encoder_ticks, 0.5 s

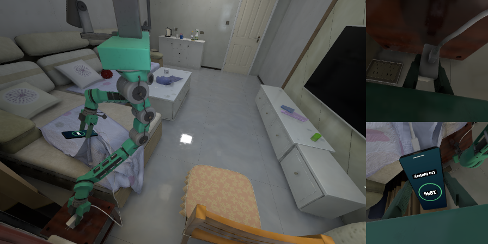R joints -56 -25 67 75 26 -106 48, 329 189 728, 39 32 -86, -64 77 0, 74. L joints 34 -15 19 69 -5 -48 43, 380 547 384, 34 46 -82, -81 58 0, 27. Torso joints 57. Base. Camera -94 864 1334, -21 -75 -63, -98 20 9
1412,1760,2815,2902,2340,837,2599,74,2430,1880,2266,2834,1991,1498,2541,27,57,0,0,2048

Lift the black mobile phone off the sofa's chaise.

1412,1760,2815,2903,2340,837,2598,65,2430,1910,2241,2791,1965,1540,2547,0,57,0,0,2048
